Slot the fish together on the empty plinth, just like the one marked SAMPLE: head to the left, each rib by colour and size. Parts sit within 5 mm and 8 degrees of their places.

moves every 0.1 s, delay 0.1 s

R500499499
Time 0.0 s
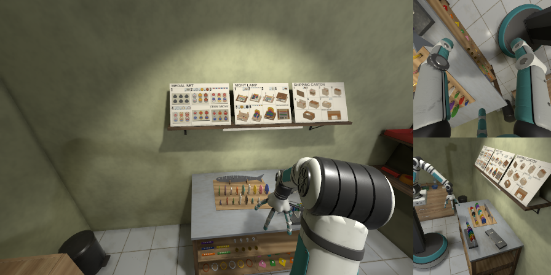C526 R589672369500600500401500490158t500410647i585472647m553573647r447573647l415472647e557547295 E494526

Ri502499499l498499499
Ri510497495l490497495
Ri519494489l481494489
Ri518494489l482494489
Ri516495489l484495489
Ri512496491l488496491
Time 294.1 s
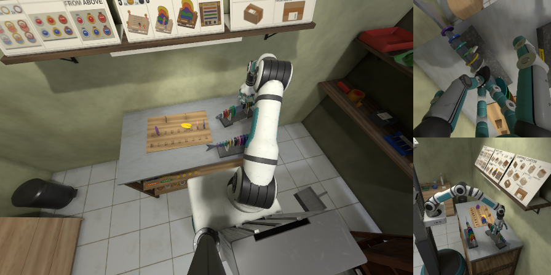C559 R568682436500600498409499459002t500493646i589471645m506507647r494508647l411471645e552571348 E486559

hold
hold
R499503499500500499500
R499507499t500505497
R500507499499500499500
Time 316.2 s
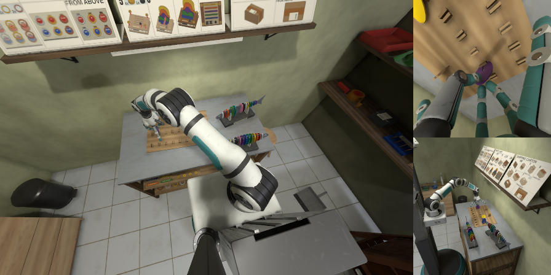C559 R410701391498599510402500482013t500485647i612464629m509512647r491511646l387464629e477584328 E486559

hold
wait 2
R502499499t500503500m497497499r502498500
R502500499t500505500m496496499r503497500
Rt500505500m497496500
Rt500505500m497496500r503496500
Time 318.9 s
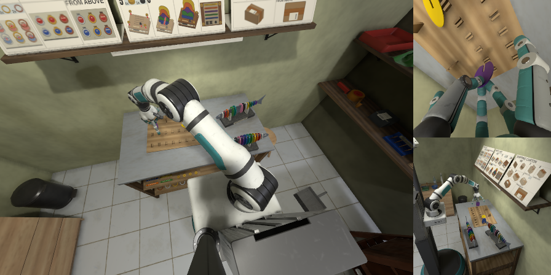C559 R415681392498599510402500482001t500493647i590471645m506507649r494508648l410471645e485568325 E486559

R545470511500497501500
R549476512500497500500
R550481512501497499500
R551484512501497500500
R552486513500497500500
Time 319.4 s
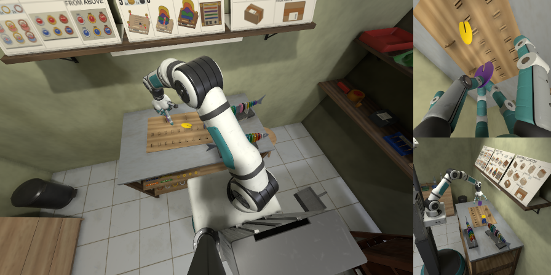C559 R440667399496599512403499476001t500493647i590471645m506507649r494508648l411471645e500553323 E486559

R553489513500497500500
R553491513501496500500
R554492513501497500500
R554492513501497500500
R554494513501497500500
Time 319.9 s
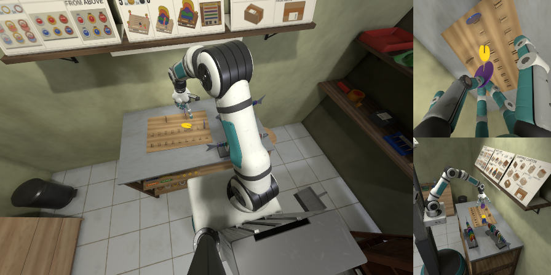C559 R469662407495599513405499470001t500493647i590471645m506507649r494508648l411471645e514546322 E486559

R554495513501497500500
R553496514501497500500
R554497514501497500500
R554497513501497500500
R554497513501497500500
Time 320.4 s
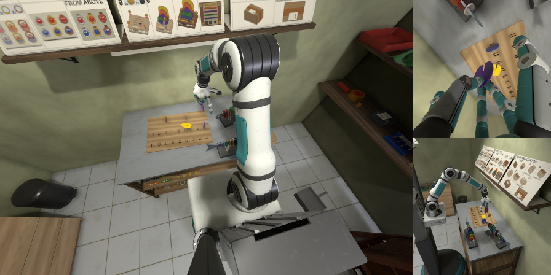C559 R498661415493599514407498464001t500493647i590471645m506507649r494508648l411471645e526544323 E486559

R554498513501497500500
R554499513501497500500
R554500513501497499500
R553500513501497499500t500508496i499500501r506494496
R553501513500497500500
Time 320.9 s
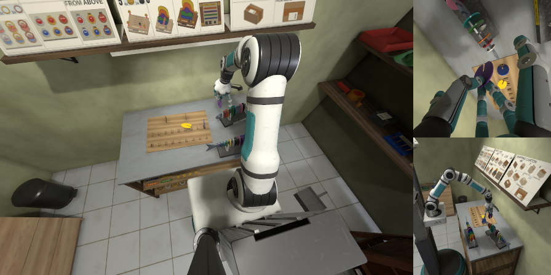C559 R527660423492599515409499458001t500493647i590471645m506507649r494508648l411471645e537545327 E486559

R553501514
R552502513
R548503511
R537505508
R526507506
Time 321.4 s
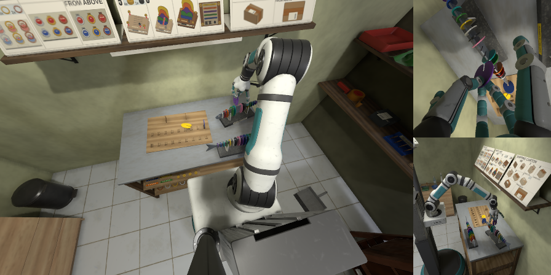C559 R555662430491599514410498456001t500493647i589471646m506508649r494508648l411471645e548551333 E486559

R513507503
R504507500
R500505499
R500503498
hold
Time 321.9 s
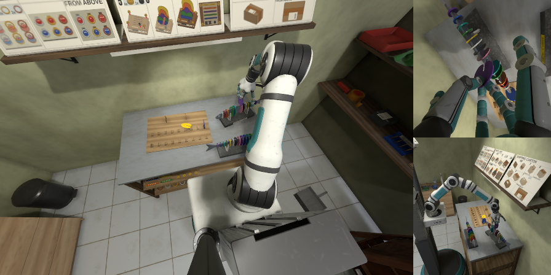C559 R560666431491599515410499456001t500493647i589471646m506508649r494508648l411471645e549553335 E486559

hold
hold
hold
Ri500500499m494494495
hold
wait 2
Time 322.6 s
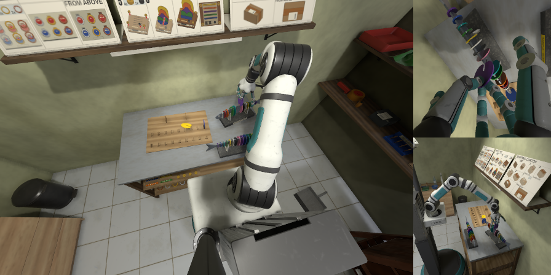C559 R560666431491599515410499456002t500494647i589471645m506508649r494508648l411471645e549553335 E486559

hold
R499500499
hold
hold
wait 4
R500501499500500502500
